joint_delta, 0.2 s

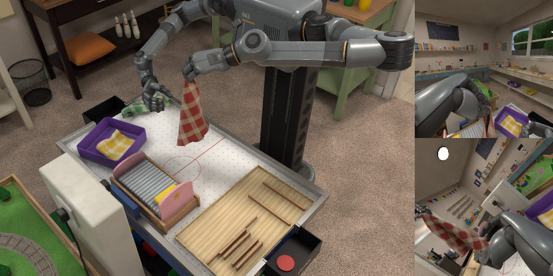R joints -8 63 -10 111 156 -41 -9, 462 -174 203, -14 99 0, 99 14 -1, 31, tips 17 23 123, 26 70 125, 6 70 125, -15 70 121. L joints 87 92 -78 141 53 -24 98, 504 22 432, 9 -68 -73, -93 20 -30, 0, tips 15 -38 124, 24 -49 125, 6 -49 125, -13 -48 121. Torso joints 631. Base. Camera 1137 750 1070, -50 -52 -69, -70 72 -4

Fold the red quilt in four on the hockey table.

R500500500500500500500501t500499500i500500500m500501500r500500500 L500500500500499500501500t505473489i499515493m500509496r500499500 B500500500
